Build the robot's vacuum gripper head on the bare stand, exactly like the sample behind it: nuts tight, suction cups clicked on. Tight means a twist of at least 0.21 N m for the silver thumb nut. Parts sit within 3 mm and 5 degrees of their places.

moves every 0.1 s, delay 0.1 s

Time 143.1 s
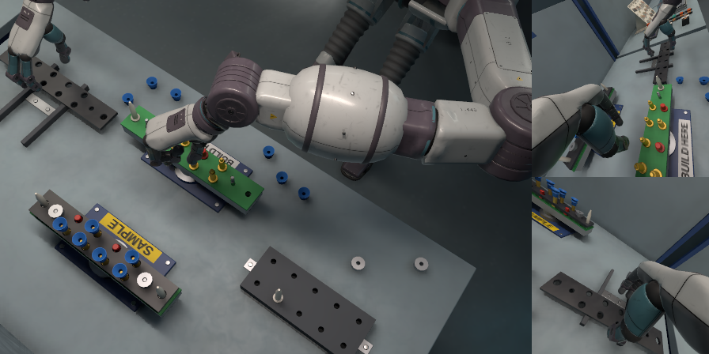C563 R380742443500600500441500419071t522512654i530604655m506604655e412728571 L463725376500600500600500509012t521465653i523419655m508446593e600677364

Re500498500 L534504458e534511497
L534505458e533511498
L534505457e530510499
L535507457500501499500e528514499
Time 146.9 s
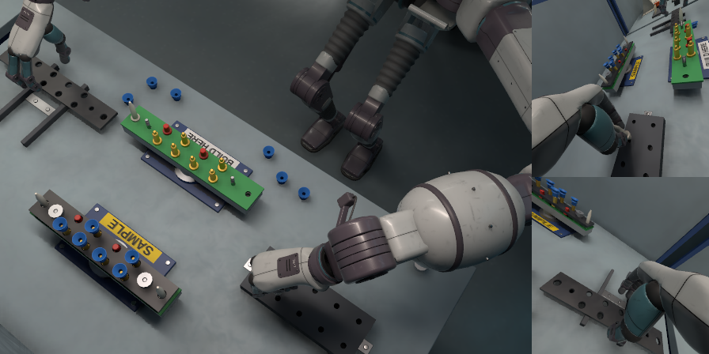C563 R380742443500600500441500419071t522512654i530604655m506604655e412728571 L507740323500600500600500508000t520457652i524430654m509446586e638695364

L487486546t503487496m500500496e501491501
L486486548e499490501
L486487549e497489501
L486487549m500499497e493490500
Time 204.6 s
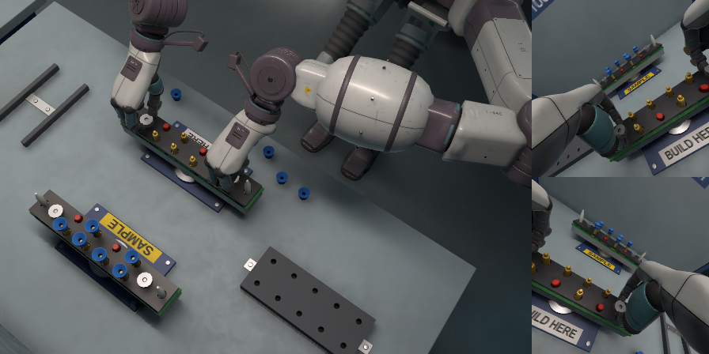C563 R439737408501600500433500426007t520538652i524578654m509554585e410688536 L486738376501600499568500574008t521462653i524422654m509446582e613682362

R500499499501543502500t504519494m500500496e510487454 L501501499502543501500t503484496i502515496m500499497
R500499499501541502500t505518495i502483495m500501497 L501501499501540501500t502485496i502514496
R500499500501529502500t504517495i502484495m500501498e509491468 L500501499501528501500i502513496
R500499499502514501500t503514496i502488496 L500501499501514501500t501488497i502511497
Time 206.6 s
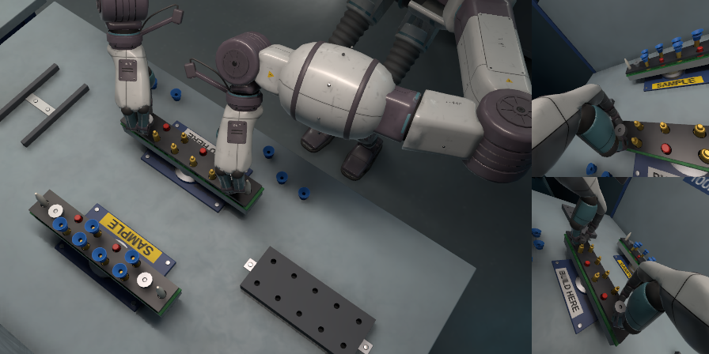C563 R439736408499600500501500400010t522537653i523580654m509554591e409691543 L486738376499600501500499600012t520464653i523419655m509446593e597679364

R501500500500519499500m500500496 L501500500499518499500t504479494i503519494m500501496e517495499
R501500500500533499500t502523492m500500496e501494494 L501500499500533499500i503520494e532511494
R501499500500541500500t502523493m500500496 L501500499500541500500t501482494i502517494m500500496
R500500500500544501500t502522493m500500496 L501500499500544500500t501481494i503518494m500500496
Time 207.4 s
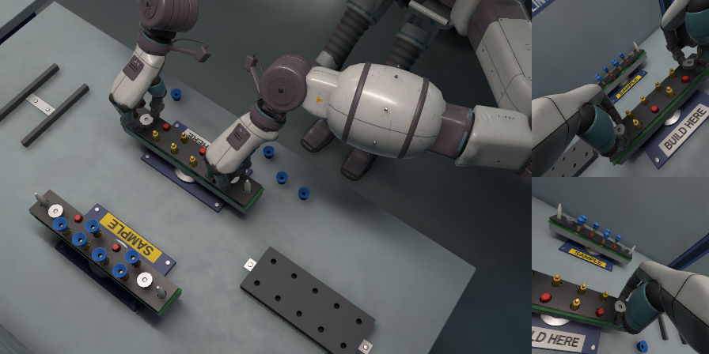C563 R439737408501600499419500442009t521538653i524579654m509554581e410686531 L486738376501600500581500558008t522462653i524421654m509446584e618683362

R500499499502538502500t502518495i503484495 L500501499501539501500t500482494i502517494m500500496
R499499499501526502500t502517495i502484495e507496472 L500501499502526501500e510509500
R500499499501512501500t502517495i502485495 L500501499502511501500t500483495i503516495m500499498
Lt500482495i503517495m500498499
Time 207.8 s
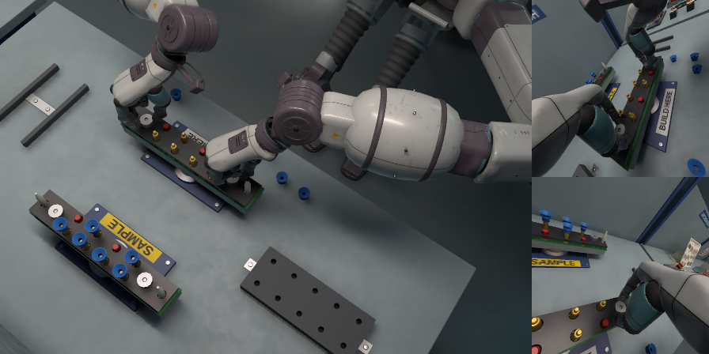C563 R439737408500600499402500482009t520537653i524579654m509555579e414683516 L486738376499600500599501517009t523462653i523421654m509446580e625689362

R499499500 L499501499t499480494i503519494m500498499
Rt502514496i501488496 L499501499500500500500t499485496i502514496
Rt501506499i501495499 L500501499500501500500t500494499i501506499m500501500
R499500500500501500500t500499500i501500500 Lt500500499i500499500
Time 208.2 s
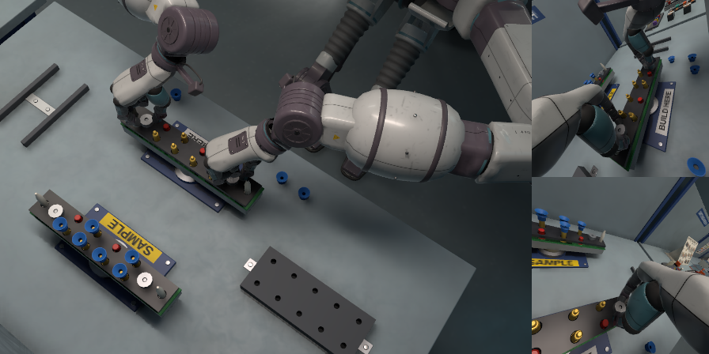C563 R439737408500600500401500484010t521537653i523579654m509555579e414683515 L486738376499600500599501516010t523463653i524421654m509444579e626689362

Ri500501500 L500501499500501500500t500501500
Li500499500
R500500500501488500500t500500499i499501500e497499511 L500501500500489500500e497500499
R500500500501473500500i500501500 L500501500500473500500
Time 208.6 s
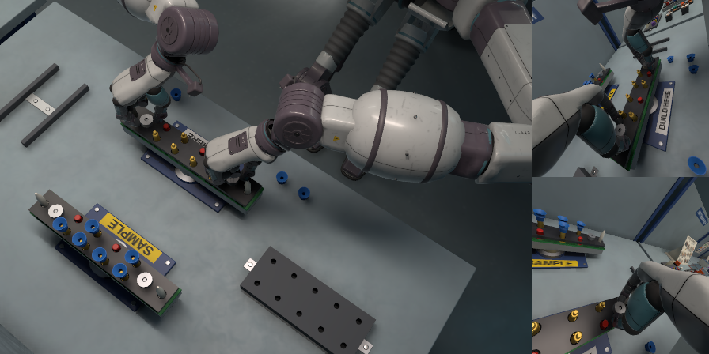C563 R439736408500600500401500483013t521535653i523580654m509555579e414683515 L486738376499600501599501517012t523465653i524419654m509445579e626689362

R500500501500463500500i500501500e491505537 L499500501500462500500
R499501501499457499500 L499500501499457500500
R499500500499454499500e491513546 L499500500499454500500
R499501501499454499500i500499500e494509543 L499500500499454500500
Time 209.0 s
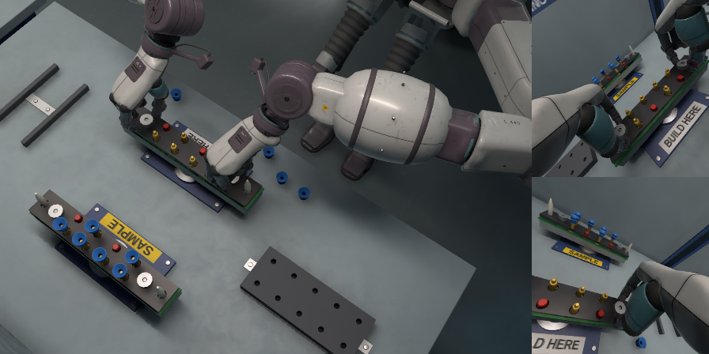C563 R439736408499600501425500434014t521535652i523582654m509555579e411685527 L486738376499600501576500565012t523464653i524419654m509445579e621686362

R500501501499455499500t500497501i499502500m500499503e496507538 L499499500499455500500t499501500i499499500m500501504
R500500500499457498500i500498500m499499514 L499499501498457500500t500495499i500503499m499500513
R500501500499459498500t500498501i500497501 L499499501499458499500t501484496i502514496m500500510e452488506
R499500499499465498500 L499499501499465499500t502475492i504524492m500499502e459479509
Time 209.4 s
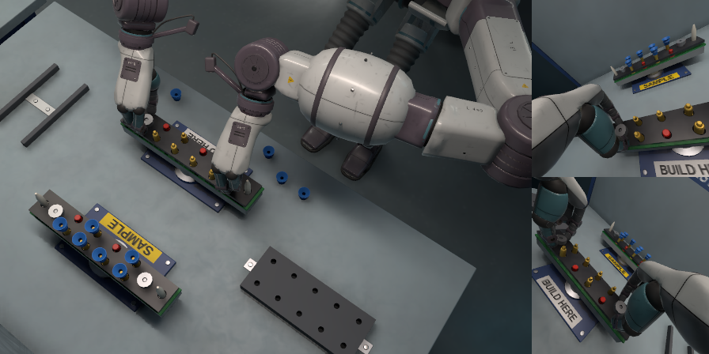C563 R439736408498600501478501402015t521532653i523582654m509553587e409688541 L486738376498600501523499597011t522464653i523419654m509447587e605681363

R499500500499479498500t500503500i500499500m500501503 L499499500499479498500t503475492i504525492m500500496e474480508
R500501501499497498500t502514497i502489496m500500498 L500498500499497498500t504475492e492485505
R501501501500518499500t502522494i503480493m500499496 L500499500499518499500i503523492m500500496
R501500500500533500500t502521494i503479493m500500496 L500499500499533500500t505477493i503521493m500500496
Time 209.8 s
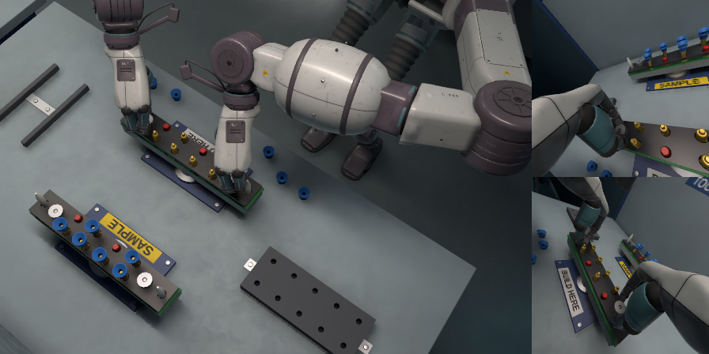C563 R439736408500600500498500400010t521536653i523580655m508554592e409691543 L486738376500600501502499600008t520462652i524422654m509446585e595675365

R502500500500542500500t503521493i504478492m500500496 L501500499500541500500t505479494i503519494
R501500500500545501500m500500496 L501500499501544500500t505481494i503517494m500500497
R500499500500546501500t506520494m500500496 L500501499501546500500t504483495i502515495m500499497
R501499500500546501500i502480493m500500496 L500501499501547501500t503484495i501514495
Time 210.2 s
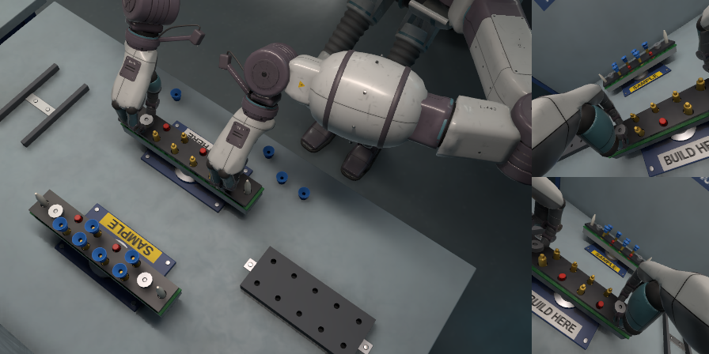C563 R439737408501600500443500418008t519538652i525578654m508554586e409688538 L486738376501600500558499582008t522462653i524422654m509446581e610679363

R501499499501545501500e509485455 L500501500501545501500i502513496m500499498e536517499
R501499499501542502500m501500496 L500501500501542501500m500499499
R500499499501539502500e511488458 L500501500501538501500t502482495i502516495
R500499499501527501500t506519494i503482494m500500497 L499501499502527501500t503482494i503518494
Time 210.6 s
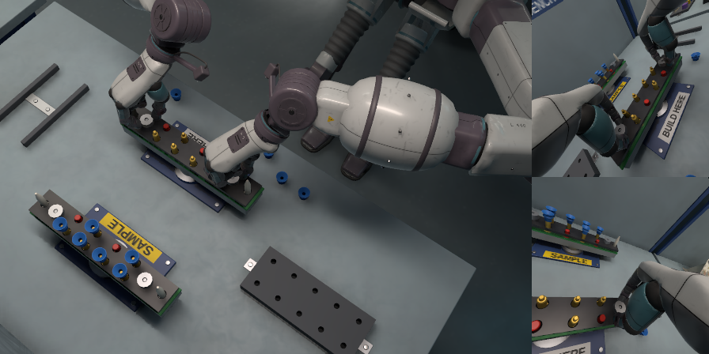C563 R439737408501600499406500467009t519537652i523578654m509554582e412683523 L486738376500600499595500532009t522462652i524421654m509444578e623686362

R500499500501514501500t505517495i502485495m500501498 L499501500502513501500t502484495i502515495
R499499500501505501500t503507498i501493498m500501500 L499501500501505500500t500493498i501506498
R500499500501502501500t501500500i500501500m500500501 L500501501t499500500i500499500
R500499499501502500500t501500500 L500501500501501500500i500499500
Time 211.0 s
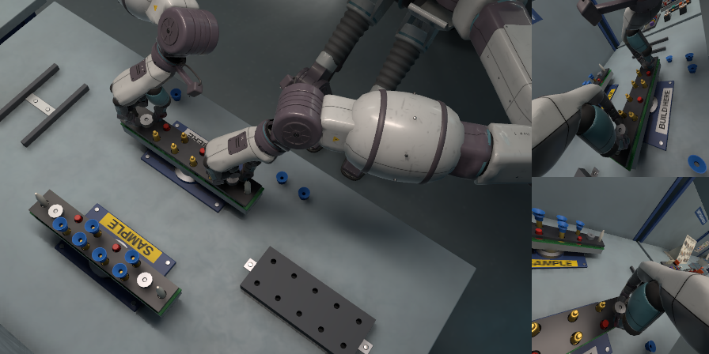C563 R439737408500600500401500485011t519536652i523578654m509555580e415682515 L486738376500600500599500513010t523462653i523421654m509444578e625690362

R500499499500501500500t501500500i500501500m500499501 L500501500t500501500i500499500
R500500500500488500500t501500500 L500501500500488500500i500499500
R500500501500473500500e492504528 L500501500500472500500
R499500501500463500500 L499500501500462501500e487491500
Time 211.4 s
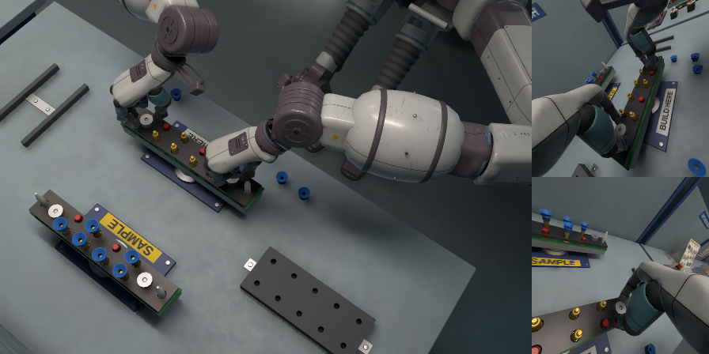C563 R439736407500600501403500475012t520535653i523581654m509554581e414682515 L486738375500600501597500524012t522464653i523419654m509444578e625689362

R499500501499458499500t499500500e490509544 L499500501499458501500
R499502501499456499500 L499500501499456500500
R499500500499455499500e493513543 L498499501499456500500
R500501501499455499500e496507537 L498500501499456500500i500501500e457486502
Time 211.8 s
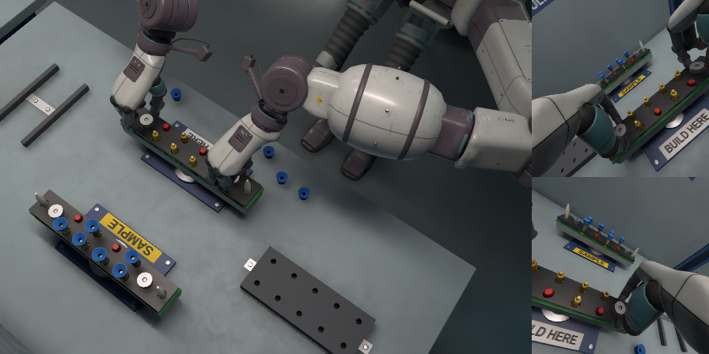C563 R439736408499600501434500425012t519535653i523581654m509554581e411685531 L486738376499600502567499575013t522464653i523418654m509444578e618685362

R500500500499457498500t502503501i499503501m499500512 L499499500498456499500t500502501i500500501m500501515
R500500500499458498500t503504500i500498500m499500511 L499498500498458499500i500501501e451486506
R499501500499464498500t503514497i502487497m500501506 L499500500499464499500i500502501
R499500500499478499500t503524492i504475492m500500497 L499500500499477499500t500498500i500501500
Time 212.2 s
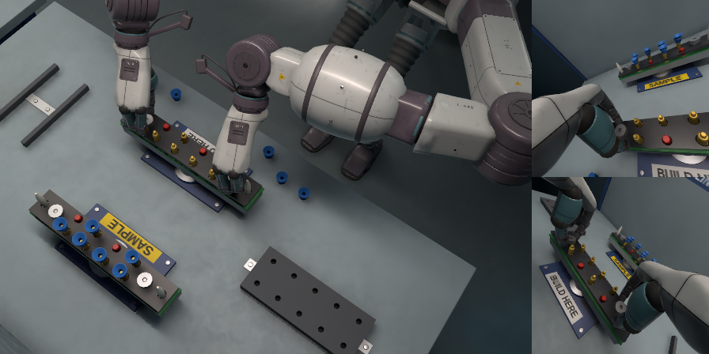C563 R439736408499600501489501401011t521537653i523581655m508554591e409689542 L486738376499600501512499599014t522466654i523418655m509446592e601680363

R500500500499495499500t502524492i504476492 L500500500499495499500t501487497i502511497m500500498
R500500500499516499500t502522493i504478493m500500496e501493500 L501499500499516499500t502478493i503519493m500501496e515496499
R501500500500532499500t501521493i503480493m500500496 L501499500499532499500t501479493i503520493
R501499500500541500500t502520494i503481494m500500496e502492483 L501499500500541500500t501480494m500500496
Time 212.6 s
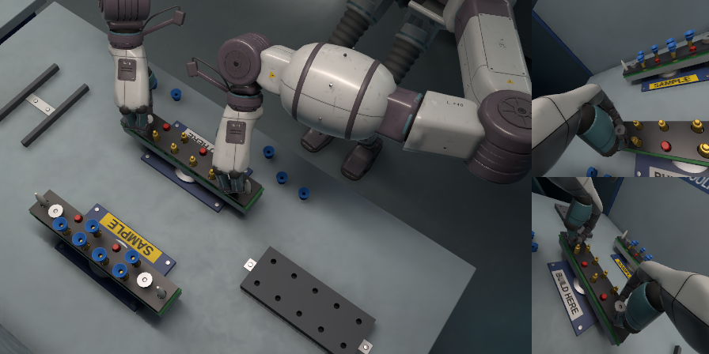C563 R439737408500600500485500401007t522539653i524579654m509554586e409690544 L486739376500600500515500599009t523462653i524421654m509446590e597679364

R500500499500544501500t502518494i502482494m500500496 L501500499500544500500t500479494i503520494m500500496
R500500500500546501500t503517495i503483495m500500496 L502500499500546500500m500500496e547515497
R500499500501547501500t502516495i502485495 L502500499501547500500m500500496
R500499499501545502500t502515496i502485496m500501497e509484455 L501501498501545501500t500481494i503519494m500500496e538508501
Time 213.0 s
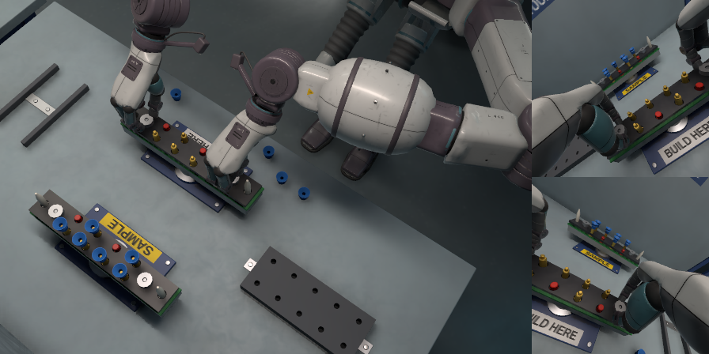C563 R439737408501600499429500429008t521539653i524579654m509554581e410686535 L486738376501600499571500570008t523461653i523421654m509446586e614684362

R500499499501542502500i502486496 L501501498501542501500t500484495i503517495m500500496
R499499500501539501500t502515496m500502498e512488457 L501501498501539501500t499486496i502514496m500500496
R499500499502528501500t502514496i502487496 L500501498502528501500t499487496i502513496
Rt502514496i501488496 Lt499488496m500499498
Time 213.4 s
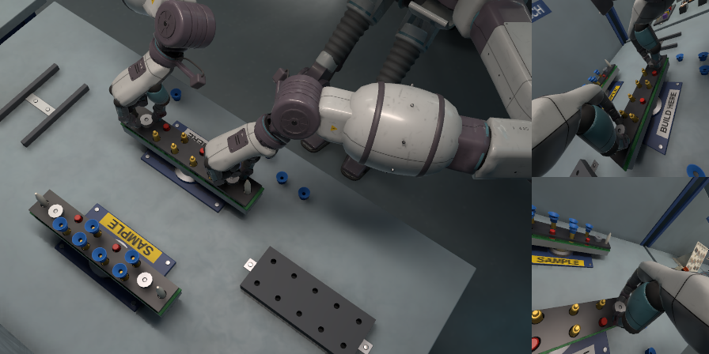C563 R439737408501600499402501480009t521538653i524578654m509556579e414682519 L486738376500600499598501520009t523462653i524421654m509446581e625688362

Rt503513497i501489497 Li502512497m500499498
Ri501490497 Lt498487496i502513496
Rt502512497i501491498 Lt499486496i502513496
R500499500500501500500t501506499i501496499 L500501499500501500500t500494499i501506499m500500501
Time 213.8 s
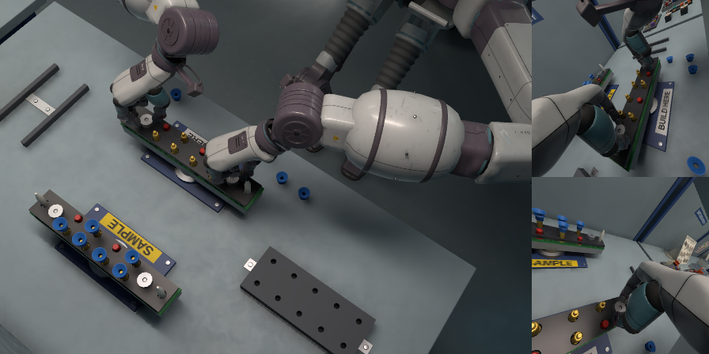C563 R439737408500600500401500485010t521537653i523578654m509556578e415681514 L486738376499600501599501515009t523462653i524421654m509445579e626689362

Rt499500500i500500499 Lt500501500i500499500
R499500500500501500500t500499500i500500499 L500501499500501500500
Ri500501500 Lt500501500i500499500
R500500500501491500500t500500499 L500501499500491500500i500499500
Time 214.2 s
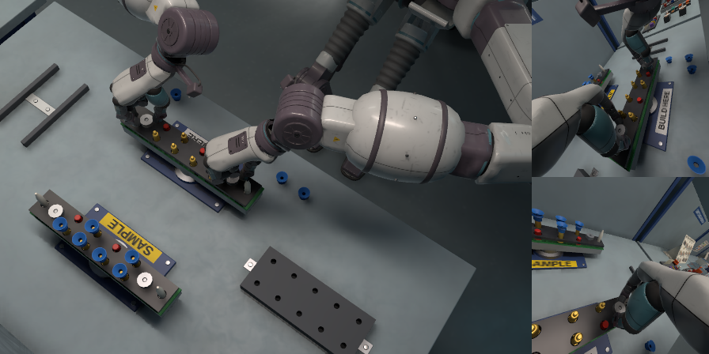C563 R439736408500600500401500486012t520535653i523579654m509556578e415681514 L486738376499600501599501514012t524464653i524420654m509445580e626689362

R500500500501476500500t500499499i500502500 L500501499500476500500t499501500
R500500500500465500500e490507536 L500501501500465500500t499501500i499499500e486506498
R499500501499458499500t500499500 L499500501500458500500
R499501501499455499500e490514547 L499500501499455500500
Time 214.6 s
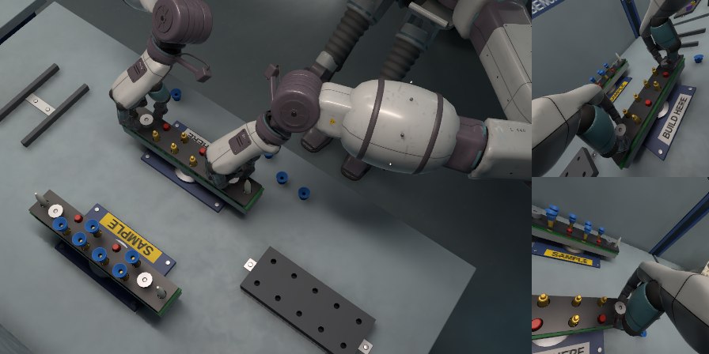C563 R439736408499600501412500452014t520534653i523581654m509556578e413682521 L486738376499600502588500547013t523465653i523419654m509445580e624689362

R499501501499454499500t501499501i499503501m500498507 L499500500499454500500
R500500501499455499500t501501500i499502500m500498514e495508539 L499499501499455500500e455486501
R500500500499456498500t501507499i500495499m500499512 L499499501499456499500t499498500i500499500m500501513
R500500500499458498500t502517496i502485496m500500503e497509522 L499499501498458499500t499497499i501503499e452484506
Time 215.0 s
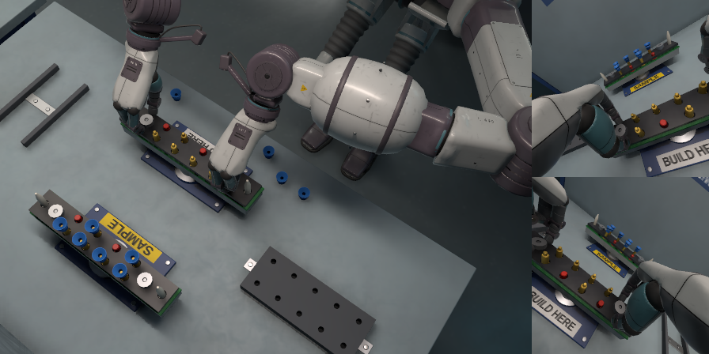C563 R439736408498600501459501409014t521534653i523583654m509554588e410687538 L486738376498600502542499591014t523465653i523418655m509445580e610687361

R499501500499463498500t503525492i504476493m500500496 L499501500499462499500t500486497i502513497m500500508e458474509
R499500500499476499500t502524492i504476492m500500496 L499499500499476499500t499500500i500500501m499499504
R500500500499493499500t502524492m500500496 L499498500499493498500t501495499i500503499m500500501
R500500499499514499500i504477492m500500496 L500499499499514499500t503485496i502513496m500500498e512498499
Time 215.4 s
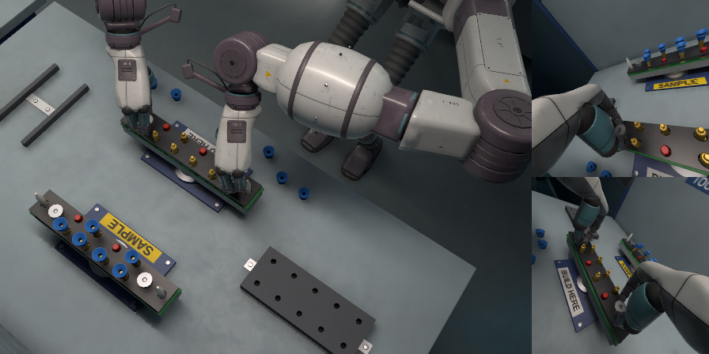C563 R439736408499600500501500400008t522539652i524579654m509554587e409690543 L486738376499600501500499600011t521463653i523419655m509446592e596679364

R500500500500531499500 L500500499499531499500t504475492i504523492m500500496e531507495
R500500500500540500500m500500496e502491485 L501500499500540500500
R500500499500544501500 L501500499500544500500t502474491i503522492m500500496
R499500500500545501500t506523492m500501497 L500500499500546500500t502475492i503522493m500500496
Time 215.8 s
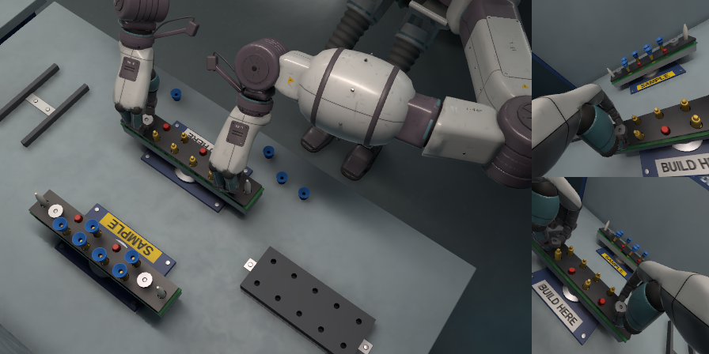C563 R439737408501600500458500409007t519539652i525579654m509554582e409687541 L486738376500600500542500591008t523462653i524422654m509445588e605682363

R499500500500546501500e507486460 L500501499501546500500i503521493m500500496
R499500499501546502500i502479493m500501498 L500501499502545501500t501476492m500500496
R499500499502543502500e511486453 L500501499502543501500t501478493i503519494m500500496e530516500
R499500499502540501500 L500502499501541501500t501480494i503518495m500500496
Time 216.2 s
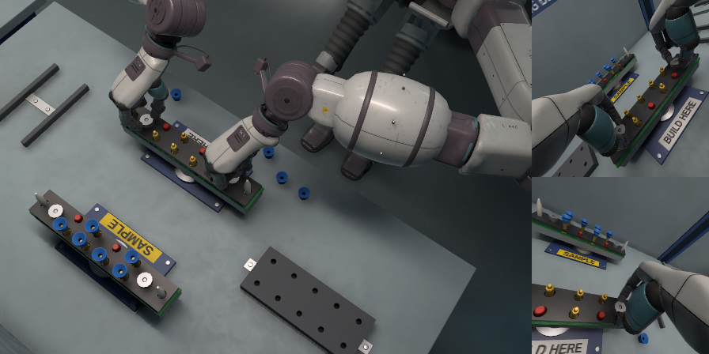C563 R439737408501600499411500454008t520538652i524578654m509555579e411683527 L486738376501600500589500546008t523461653i524421654m509445583e620688362

R499499500501528501500t506522493i503480494e509491470 L499501499501529501500t501481494i503517495m500500497
R499499500501513501500 L499501499501513501500t501482495i503516495m500499497
R499499501t506521493i503482494 Lt500483495i502515496
Rt506520494i502483495 Li502514496
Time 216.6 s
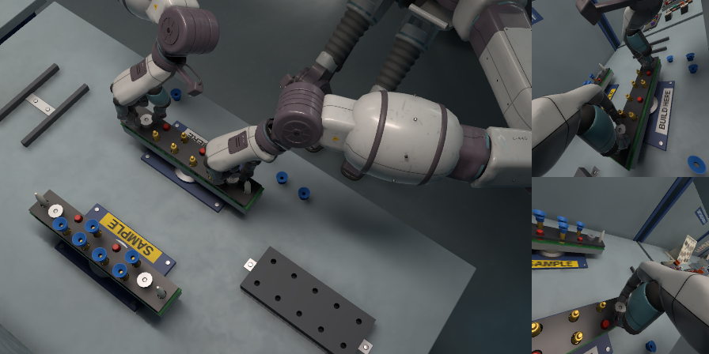C563 R439736408500600499401500485009t520538652i524578654m509555579e415680515 L486738376499600500599501515009t523462653i524421654m509445579e625693362

Rt505518495i502486495 L499501500501500500500t500485496i502512497
R499500500501500500500t502508498i501493498 L500502500501501500500t500493498i501506498
R499500500501501500500t499500500i501500500 Lt501500500i501500500
Rt499500500 L499502500500501500500t500501500i500499500
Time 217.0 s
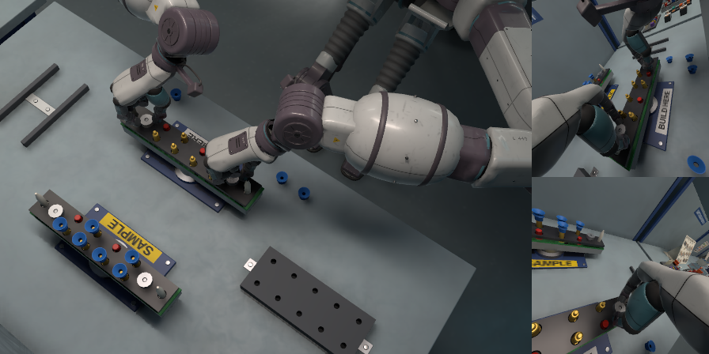C563 R439736408500600500401500486010t522537653i524579654m509555579e415680514 L486738376499600501599501514010t523462653i524421654m509444578e625693362

Rt499500500i500501500
R500500500500490500500 L500501500500490500500t500501500i500499500
R500501500500474500500t500500499i500501500 L500501500500474500500t500501500i500498500
R500501501500463499500t500500499i500501500e490506538 L499501501500463500500
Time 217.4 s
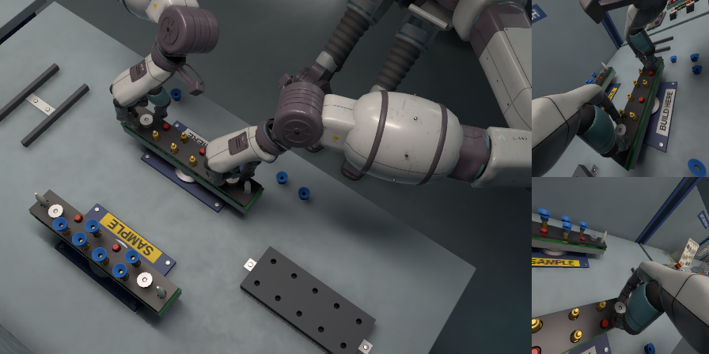C563 R439736408500600501403500477013t521535653i524581654m509555579e415680515 L486738375499600501597501523012t523464653i524419654m509444578e625693362

R499500501500458499500 L499500501500458500500i499499500
R499500501499455499500 L499500501499455500500
R499502501499454499500i500499500e492516544 L499500501499454500500
R499501500499454499500t500499500m500500501 L498499501498454500500
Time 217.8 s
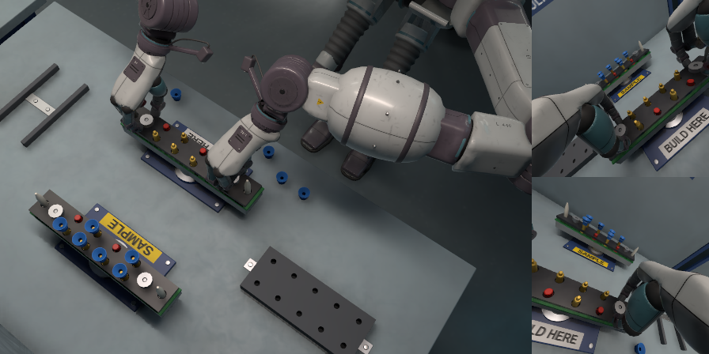C563 R439737408499600502433501425013t521535652i524581654m509555579e411684531 L486738376499600502567499574014t523465653i523418654m509444578e618688362

R500500500499456498500t501501501i499503501m500499514e498506530 L499499501498456500500t498497500i500501500m500501515e452487503
R500500500499458498500t501502501 L500500500499458499500i500503500
R500500500498464498500t500503501 L500500500499464499500e458482508
R500500499498477498500t500501500i500497499 L499499500499478499500i500501500m500500503e474477508
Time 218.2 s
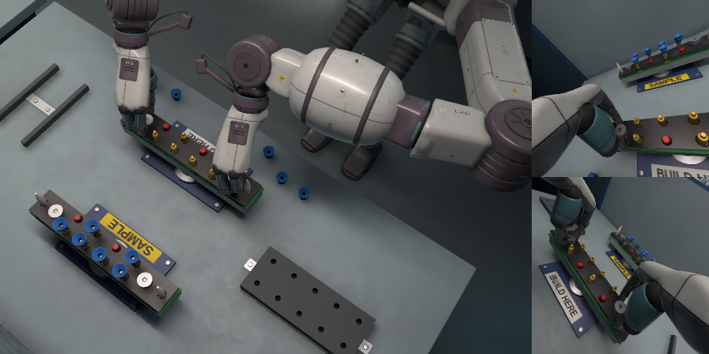C563 R439736408498600501488501401013t522536653i523584655m509554591e409687542 L486738376499600501512499599011t522464653i523419655m509446592e601684362

R500500500499495499500t501511497i502486497m500500498 L500499500499495499500t502488497i501510497m500500498
R501500500500516499500t502521493i504476493m500499496 L501499500499516499500t503479493i503519494m500501496e515496499
R502500499500532500500t502525492i504475492 L501500499500532499500t503478493i503520494e530510495
R502500500500541500500t502522493m500500496e502492484 L501500499500541499500i503520494m500500496
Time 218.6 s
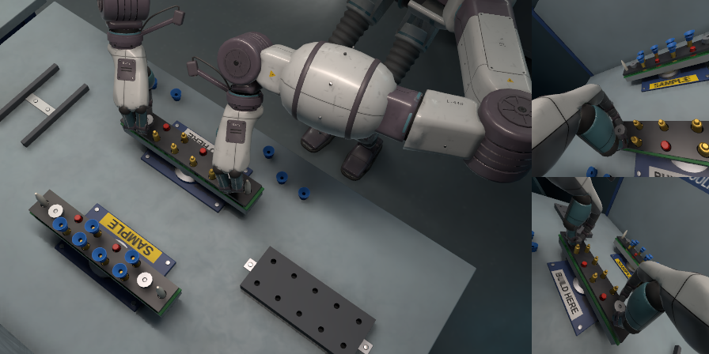C563 R439737408500600500485500401007t521539652i524579654m509554590e409689544 L486738376500600500515500599008t522462653i523421654m509446590e597679364

R501500500500544501500t504522493i503478493m500500496 L501500499500544500500i503519494m500500496
R500500499500546501500t505520494i503479494m500500496 L501500499501545501500t502480494i503518494m500500496e547516497
R501499499501547501500t505518494i503482494m500500496 L501501498501546501500t502481494i503517495m500500496
R500499499501546501500t505517495i502484495m500500496 L501501499501546501500t502482494i503516495m500500496e535515500
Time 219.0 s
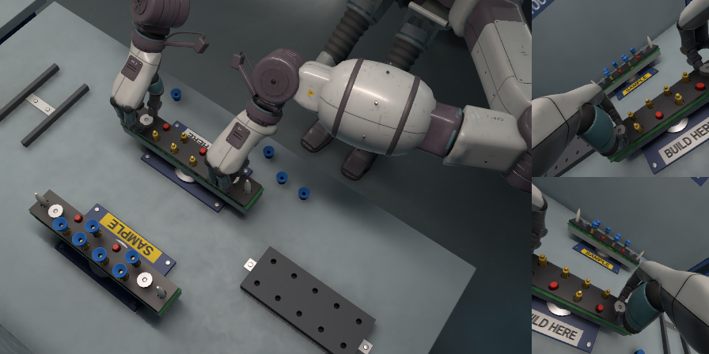C563 R439736408501600499430500429007t520538653i524578655m509554585e410685535 L486738376501600500571500571008t522462653i523421654m509446586e614685362

R500500499501543502500t504514496i501486496m500500496 L500501499501543501500t501483495i502515496m500500496
R500499499501540502500t504513497i500489497m500500497e512488456 L500501499502540501500m500500496
R500499499501527501500t504512497i501490497m500501497 L500501499502527501500m500499497
R500499499502512501500 L499501499501512501500t500484496i502515496
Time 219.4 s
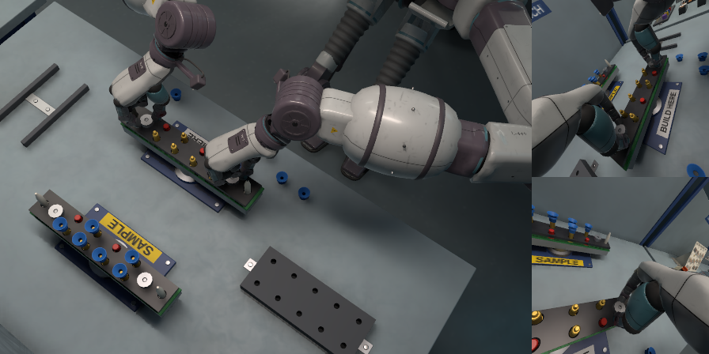C563 R439737408501600499402500480008t520538653i523578654m509554580e414681518 L486738376500600500598500519008t523462653i523421654m509446581e625691362

Rm500502499 Li502513496m500498498
Ri501494499m500501499 Lt500488497i502509497m500499499
Rt502509498 Lt500490497i501507498
Rt501504499i500497499 L500501500t500496499i500503499
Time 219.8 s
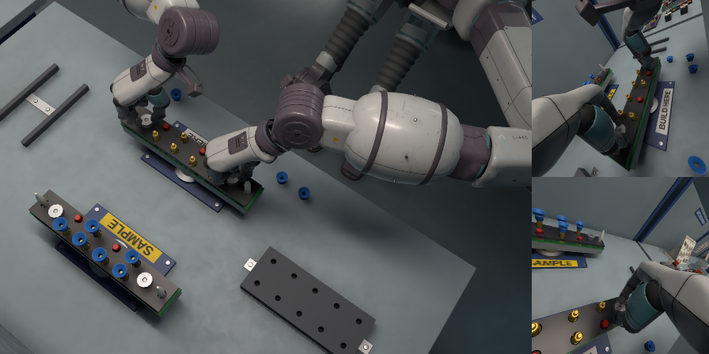C563 R439736408500600501401500485006t521540652i524576654m509556579e415680514 L486738376499600500599501515006t523460653i524424654m509444579e625692362

R499501500500501500500t500500499i500499499m500499500 L500501500500501500500t500499500i500501500m500501501
Rt500500499i500499499 L499501500500502500500t500500499i500501500
Ri500500499 Lt500500499i500501500
R500500500500489500500t501501500 L499501500501488500500t500500499i500501499
